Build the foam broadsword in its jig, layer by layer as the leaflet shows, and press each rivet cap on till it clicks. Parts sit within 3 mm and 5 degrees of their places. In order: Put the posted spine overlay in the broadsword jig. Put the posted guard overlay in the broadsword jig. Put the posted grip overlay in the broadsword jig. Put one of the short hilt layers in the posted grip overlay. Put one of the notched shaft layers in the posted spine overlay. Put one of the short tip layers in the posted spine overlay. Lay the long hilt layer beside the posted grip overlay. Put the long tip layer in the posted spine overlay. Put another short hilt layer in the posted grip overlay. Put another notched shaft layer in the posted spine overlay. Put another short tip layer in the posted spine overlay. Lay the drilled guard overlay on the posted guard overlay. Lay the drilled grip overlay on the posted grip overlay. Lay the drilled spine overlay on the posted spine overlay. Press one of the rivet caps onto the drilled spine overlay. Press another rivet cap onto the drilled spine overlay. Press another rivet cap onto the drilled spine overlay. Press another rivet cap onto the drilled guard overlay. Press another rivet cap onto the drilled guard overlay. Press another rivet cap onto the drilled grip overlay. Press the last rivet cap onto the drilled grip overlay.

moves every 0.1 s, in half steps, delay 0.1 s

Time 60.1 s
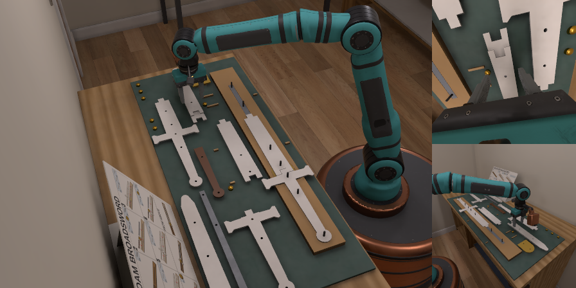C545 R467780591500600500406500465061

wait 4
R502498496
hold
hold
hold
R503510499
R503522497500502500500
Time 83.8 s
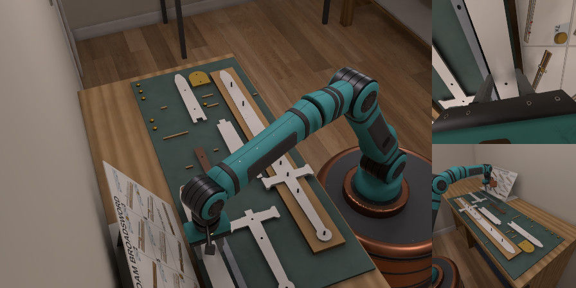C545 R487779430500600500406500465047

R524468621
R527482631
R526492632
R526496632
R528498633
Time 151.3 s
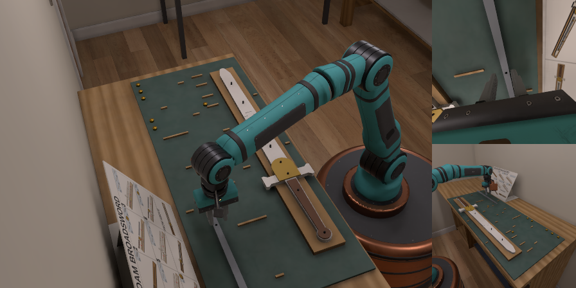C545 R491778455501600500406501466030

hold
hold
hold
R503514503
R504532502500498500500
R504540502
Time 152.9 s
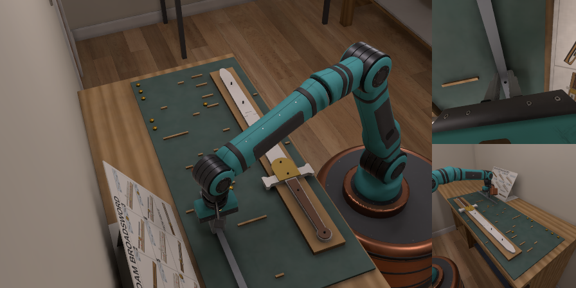C545 R491788455500600500406500466016

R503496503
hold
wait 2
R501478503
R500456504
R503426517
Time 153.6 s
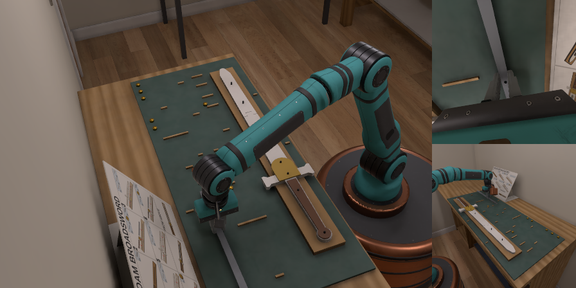C545 R491788455500600500406501466016

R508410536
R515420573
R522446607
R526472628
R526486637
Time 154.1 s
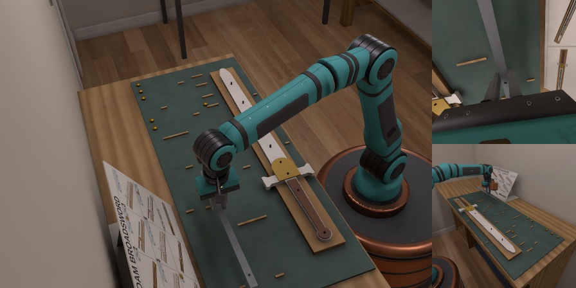C545 R493774463500600500406500466017

R528494638
R527498639
R527498639
R527496639
R527496639
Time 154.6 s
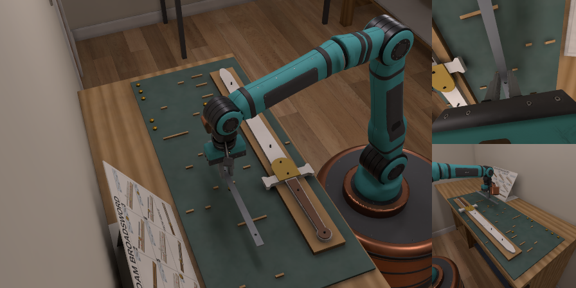C545 R498772495500600499406500466016

R527496639
R527498639
R527498639
R528498638
R528498638
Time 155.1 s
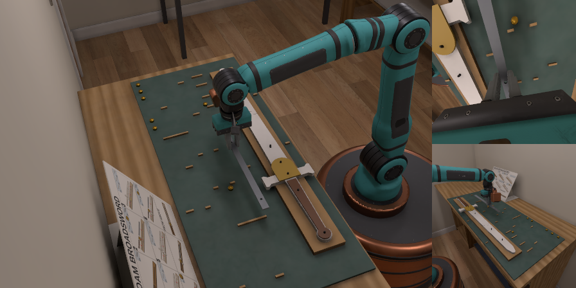C545 R504772525501600499406500466016

R525496639
R525498639
R525498639
R528500638
R528500638
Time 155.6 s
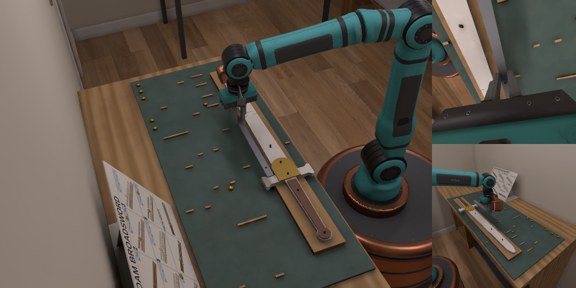C545 R509772555501600499406500466016

R526506632
R521514613
R517522589
R510526555
R506524527
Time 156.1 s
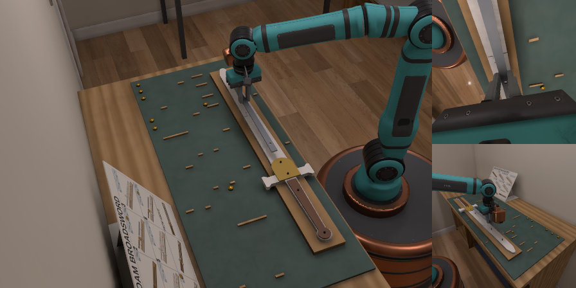C545 R514774581500600499406500466016

R503518508
R502510501
hold
R500500500
hold
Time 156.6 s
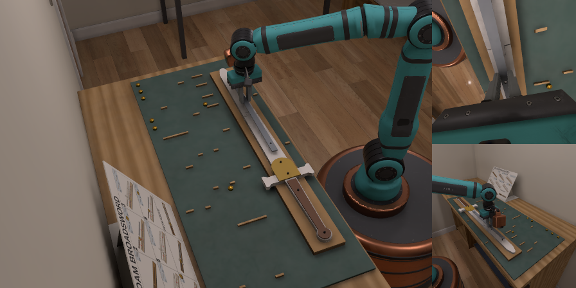C545 R514778585501600500406500466016

hold
R502498501
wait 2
R502502501
R501506498500498500500
R501510498
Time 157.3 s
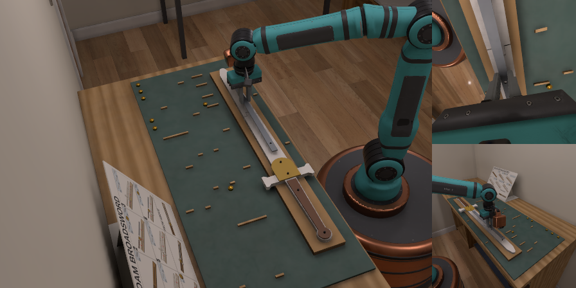C545 R514778585501600499406500466016

R502512501502500501500
R502512501
R502510501
R502512501
R502512501
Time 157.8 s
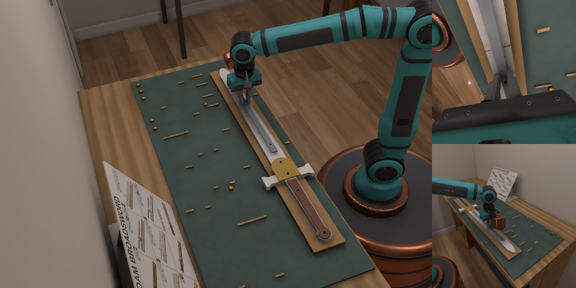C545 R514781584501600500406500466016

R502508501
R502504501
hold
hold
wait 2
R502500501500500500514
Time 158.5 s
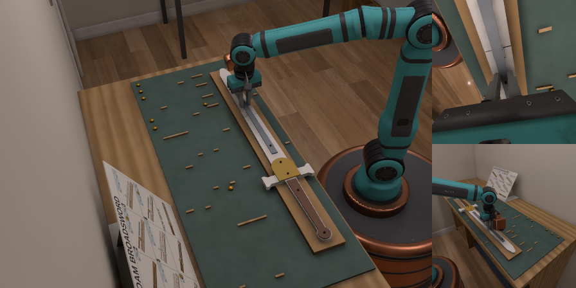C545 R514783584501600499406500466016

hold
hold
hold
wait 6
R501482498
R497466501502500501495
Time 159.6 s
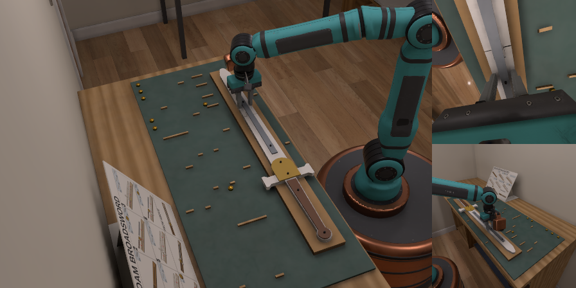C545 R514783584501600499406500466030

R474452508
R446452517
R415462527
R397476534
R388490539
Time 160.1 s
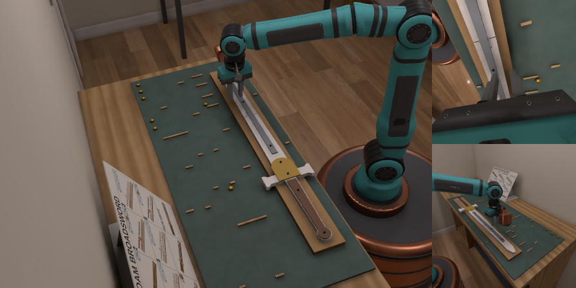C545 R504774588500600500406500465025

R388500539
R396508536
R412514530
R438520520
R465524510
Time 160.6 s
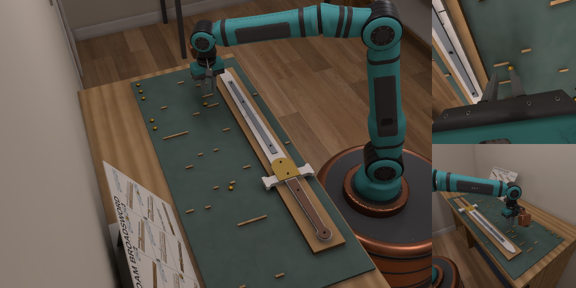C545 R481776595501600500406501465025

R485520504
R496514500
R500508500
hold
hold
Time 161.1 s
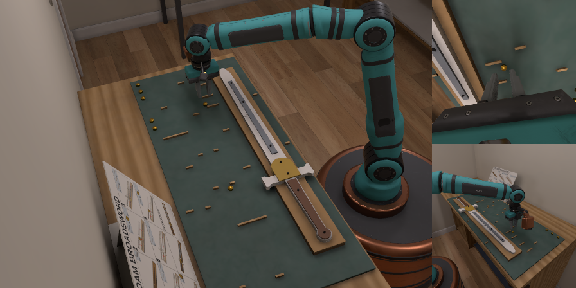C545 R478780596501600500406500465025

hold
R503510497
R503522497
R503534497
R503536499
R503534499
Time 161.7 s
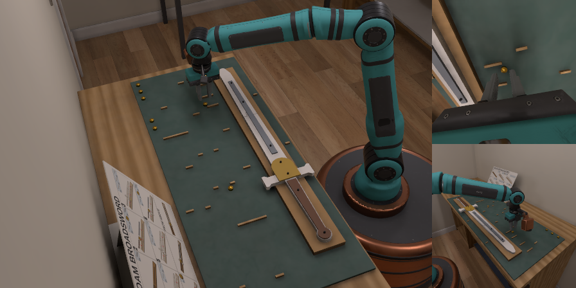C545 R478783596500600500406500466025

R503530499
R503524499
R501516498
hold
hold
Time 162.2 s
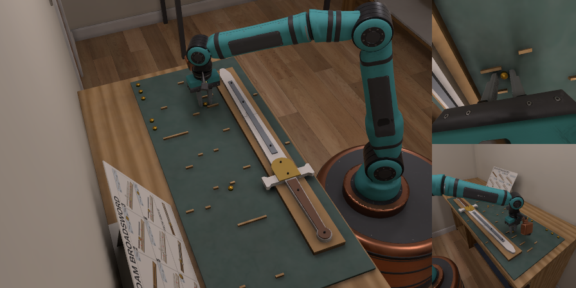C545 R478790596500600500406500466025

hold
hold
R503496499500500500475
hold
hold
R503498499
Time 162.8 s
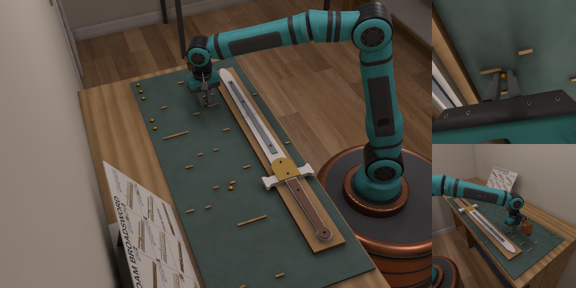C545 R478790596501600500406500466015

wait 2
R503480499
R503460499
R505432498
R512414497
R543418487
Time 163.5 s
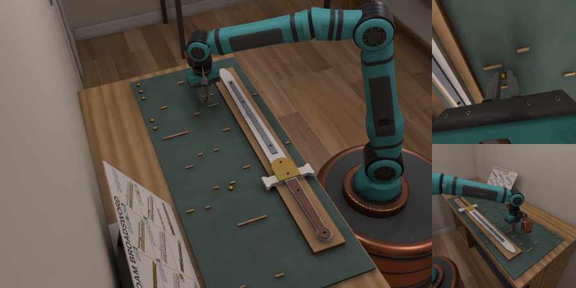C545 R478785596500600500406500466015

R580436479
R609462473
R619480470
R617496470
R613504470
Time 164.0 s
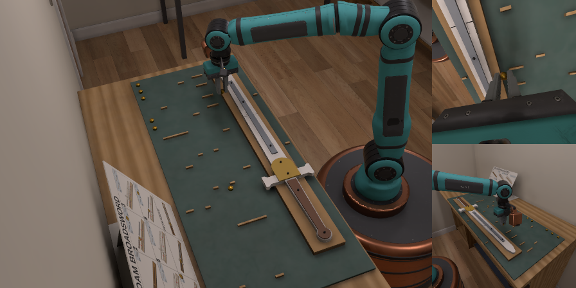C545 R497773592500600500406500466015

R592512476
R567518482
R537520491
R518518495
R507512499
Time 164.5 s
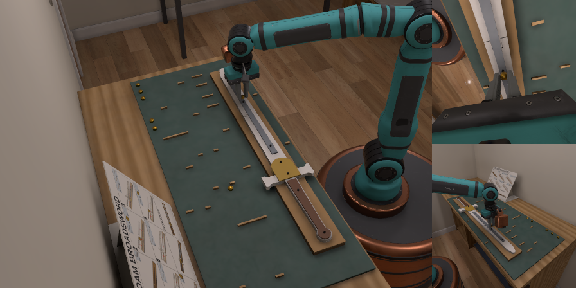C545 R512776588500600500406500466015

R504508500
hold
hold
hold
R500502500
R500508500
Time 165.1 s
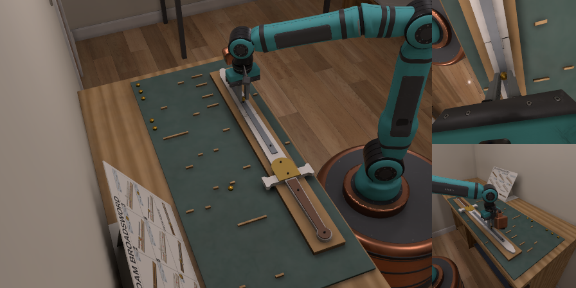C545 R513778588500600500406500466015

R503512499
R503512499
R503508499
R500506500
hold
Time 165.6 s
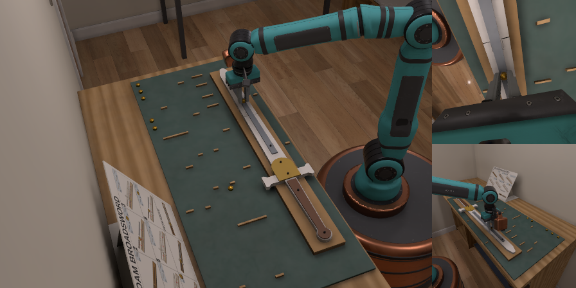C545 R513781588501600500406501466015

hold
R503504499
R503508499
R503510499
R503512499
hold
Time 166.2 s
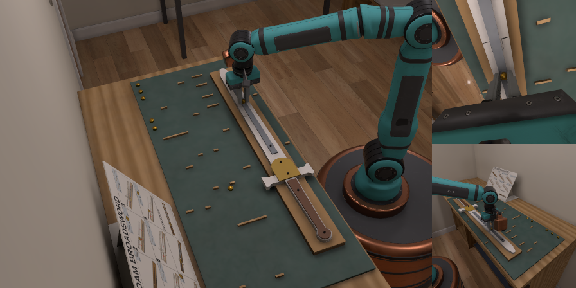C545 R513781588500600500406500466015

hold
hold
hold
R503504499
R503500499
R503498499
R503498499500500500514
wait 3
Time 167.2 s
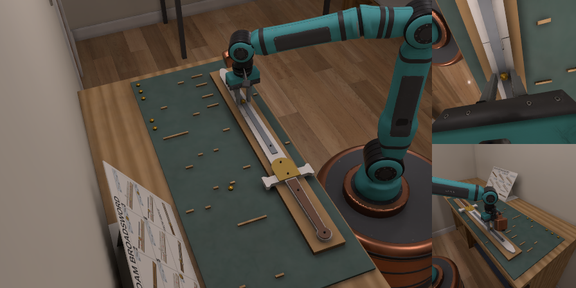C545 R513781588501600500406501465029

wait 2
R497480501
R489462506499500502496
R459452519
R427454531
R395470543
R379482549
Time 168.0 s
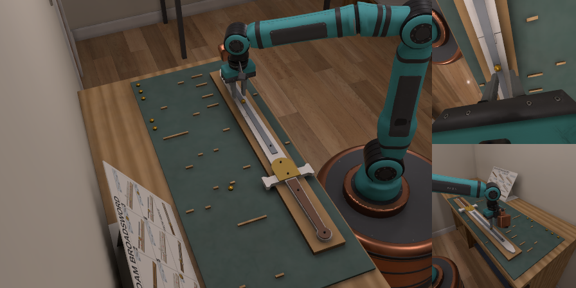C545 R507775590500600500406500466025

R375492553
R374496555
R374498555
R373498552
R373498552
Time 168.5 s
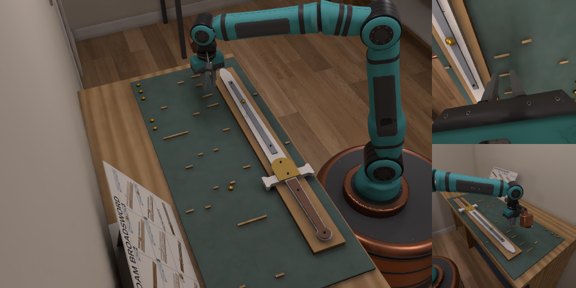C545 R483772600500600500406500465025

R373498552
R373500552
R373500552
R373498552
R373498552
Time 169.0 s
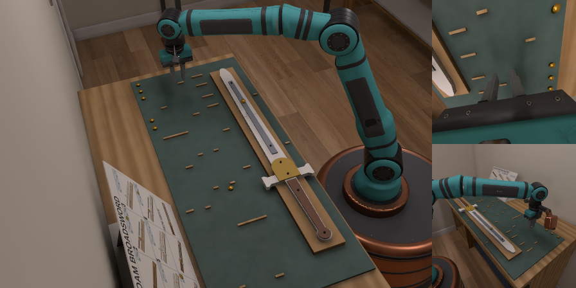C545 R452773613500600499406500465025

R376498551
R376502551
R379508549
R390516545
R417524533
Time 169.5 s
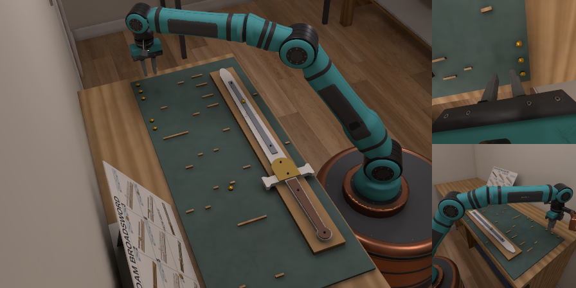C545 R424773624500600500406500465025

R450528519
R479524508
R495518502
hold
hold
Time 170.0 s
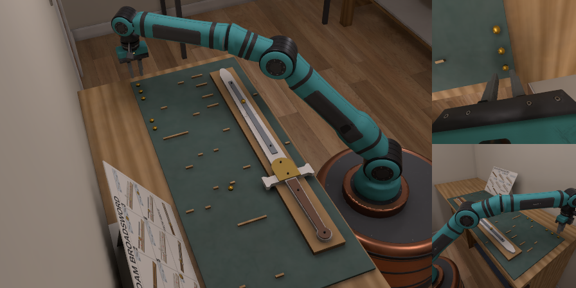C545 R412779629500600500406500465025

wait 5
R502496496
hold
hold
hold
R503510499
R501522498
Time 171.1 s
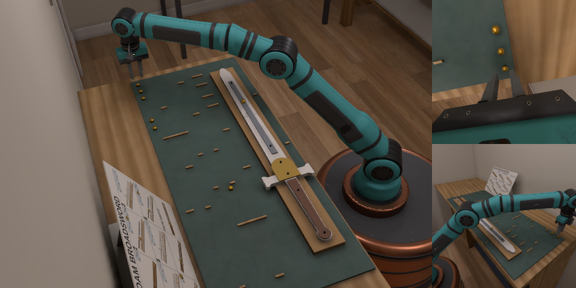C545 R412780629500600500406500465025

R500532500
R498534499
R501534498
R501530498
R503524497
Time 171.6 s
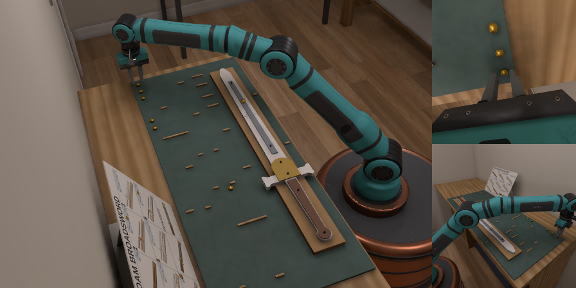C545 R411786629500600500406500465025

R501514498
R503506499
hold
R503498499
hold
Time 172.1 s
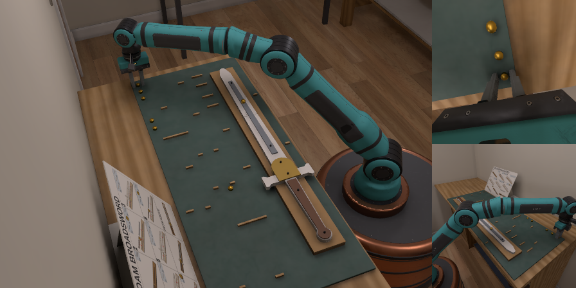C545 R411790629500600500406500465025

hold
R503496499500500500475
hold
hold
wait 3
R502478496
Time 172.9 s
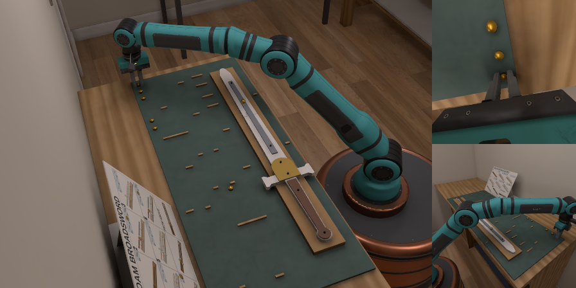C545 R411790629500600500406500466015

R503456497
R511422496
R524402495
R560410490
R597434485
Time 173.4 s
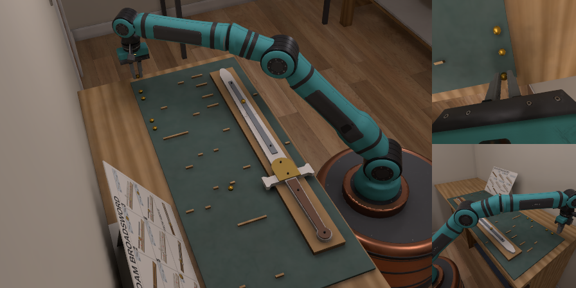C545 R413778628500600500406500466015

R625464480
R637480479
R640492478
R640496478
R640496478
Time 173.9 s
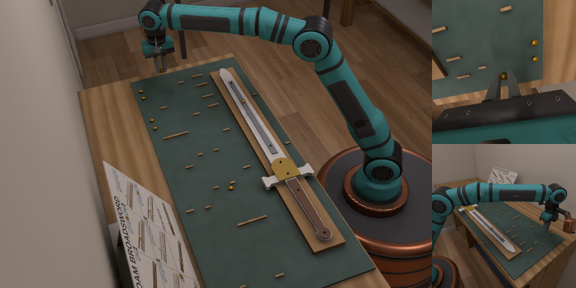C545 R440772625500600499406499466015

R640496478
R640496478
R640496478
R640496478
R640498478
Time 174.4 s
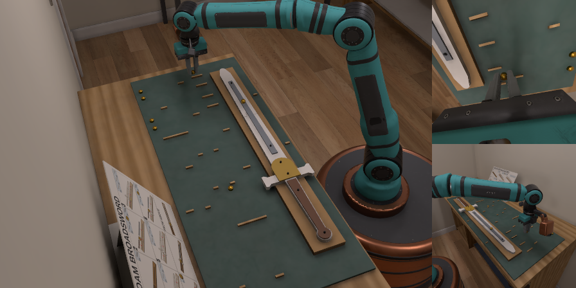C545 R470772620499600500406499466015

R640500478
R633506479
R614514481
R588520485
R554524492
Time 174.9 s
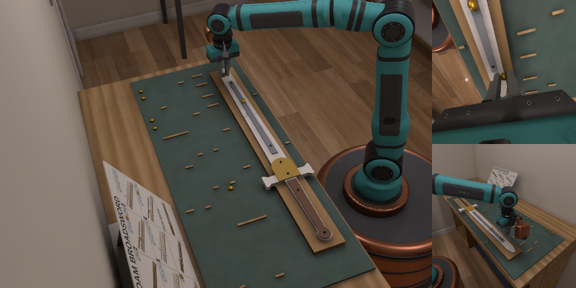C545 R498773616499600500406499466015

R528522495
R510516498
R503510497
hold
hold
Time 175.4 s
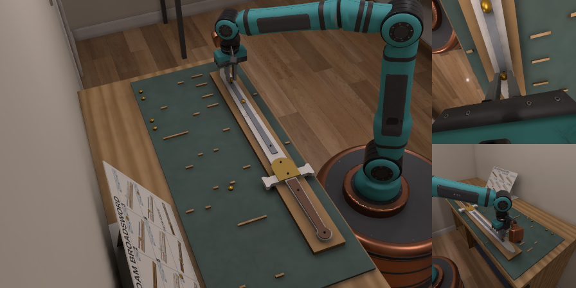C545 R503778616500600500406500465015

hold
R503504499
R503508499
R503512499
R501512498
R501510498
